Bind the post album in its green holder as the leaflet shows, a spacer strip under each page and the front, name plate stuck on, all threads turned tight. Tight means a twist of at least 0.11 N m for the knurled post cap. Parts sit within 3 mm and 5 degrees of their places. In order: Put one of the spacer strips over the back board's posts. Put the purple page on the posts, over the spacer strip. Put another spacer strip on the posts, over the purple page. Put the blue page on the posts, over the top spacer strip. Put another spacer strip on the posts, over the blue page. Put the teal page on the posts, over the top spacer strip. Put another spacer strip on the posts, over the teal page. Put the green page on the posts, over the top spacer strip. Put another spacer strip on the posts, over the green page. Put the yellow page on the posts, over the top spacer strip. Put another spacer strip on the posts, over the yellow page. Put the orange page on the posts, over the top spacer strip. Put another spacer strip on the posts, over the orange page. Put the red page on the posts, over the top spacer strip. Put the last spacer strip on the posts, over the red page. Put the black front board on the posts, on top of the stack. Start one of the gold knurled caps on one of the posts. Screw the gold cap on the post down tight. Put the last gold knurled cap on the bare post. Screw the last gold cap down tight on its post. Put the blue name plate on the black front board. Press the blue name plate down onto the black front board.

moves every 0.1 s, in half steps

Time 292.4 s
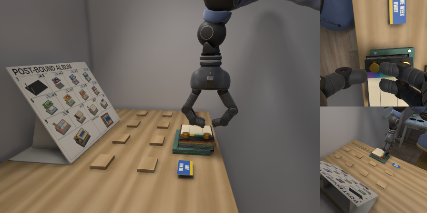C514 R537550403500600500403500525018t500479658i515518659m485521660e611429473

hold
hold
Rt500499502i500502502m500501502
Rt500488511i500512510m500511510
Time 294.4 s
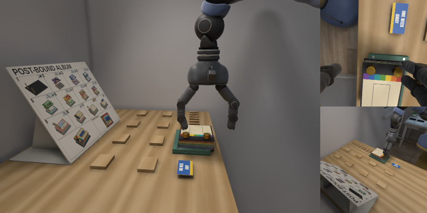C514 R535546399500600500401500511111t500429677i515562678m485564678e608426471

R491498481500456500500t500508500i500487500m500488500e484492493
R491498481500452500500t500508500i500487501m500488500e483496494
R490498483500450500500t500509500i500488500m500488500e485500495
R490500483500450500500t500509500i500488500m500488500e486500496
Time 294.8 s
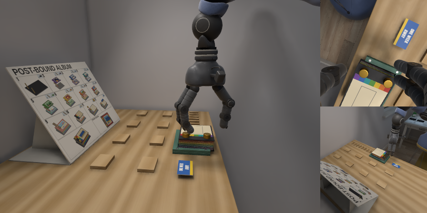C514 R533547396500600500403501476087t500438677i515547678m485550678e603424469

R492500483500450500500t500510500i500488500m500488500e486500496
R492498483500450500500t500510500i500488500m500488500e486498496
R492498483500450500500t500510500i500488500m500488500e488500497
R492500483500450500500t500512500i500489500m500488500e489502500
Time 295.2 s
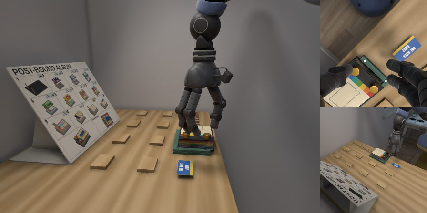C514 R531547393501600501421501439059t500452677i515531678m485535678e599423467

R492500483499448502500t500512500i500495500m500488500e490502498
R491498485499448502500t500512500i500495500m500495500
R493498486500450500500t500512500m500496500
R494500484500450500500t500513500i500498500m500498500
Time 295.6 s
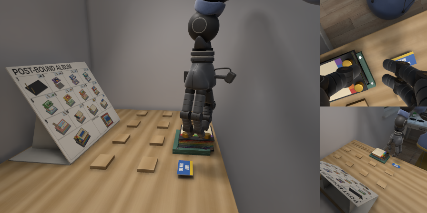C514 R529547390500600501450501413037t500466677i515525678m485527678e595422466

R492500483500448500500t500503499i500497499m500495499e489498495
R491500485500450500500t500501500i500499500m500499500e491496496
R493498486500450500500t500504499i500497499m500497499e491500496
R493500486500450500500t500512497i500493498m500494498e490502498
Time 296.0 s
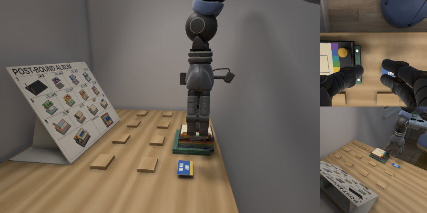C514 R527548387500600501486501401029t500472676i515523677m485524678e592421464

R493500486500448500500t500501500i500501500m500501500e488502497
R491500485500448500500t500499501i500503501e488502497
R492500483499450502500e490502498
R494502484499450502500e491502496
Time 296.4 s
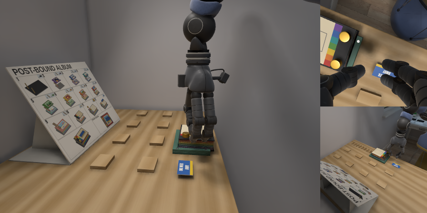C514 R526548385500600500520500402028t500473677i515524678m485524678e588420462

R494502484500450500500
R493502486500448500500
R493500486500448500500
R494502484500450500500e487500494
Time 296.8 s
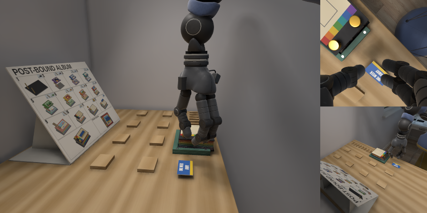C514 R524549382500600500559500419029t500473677i515525678m485525678e585420461

R492502483500450500500e485498493
R492502483500450500500e485502493
R492504483500448500500e486504496
R492506483500450500500e486504496
